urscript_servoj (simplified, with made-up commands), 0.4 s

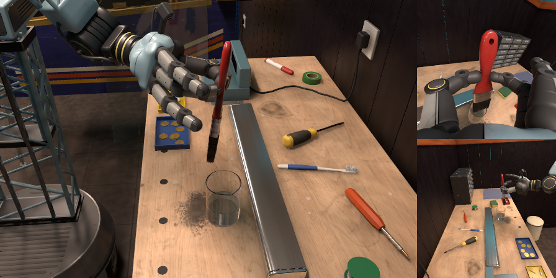R joints -26 53 37 120 0 -65 49, 504 689 290, 54 82 -17, 84 -52 19, 13, tips 0 -22 157, 30 100 175, 0 15 160, -30 95 177. Torso joints 690. Camera 1087 621 610, -81 6 -59, 8 100 -1
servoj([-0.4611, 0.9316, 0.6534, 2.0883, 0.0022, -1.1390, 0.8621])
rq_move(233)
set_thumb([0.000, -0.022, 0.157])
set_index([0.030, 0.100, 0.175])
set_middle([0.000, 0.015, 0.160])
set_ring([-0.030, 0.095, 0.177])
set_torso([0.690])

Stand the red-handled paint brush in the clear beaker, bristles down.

servoj([-0.4175, 1.0702, 0.6741, 2.0249, -0.1438, -1.2532, 1.0259])
rq_move(254)
set_thumb([0.000, -0.018, 0.155])
set_index([0.030, 0.099, 0.175])
set_middle([0.000, 0.007, 0.156])
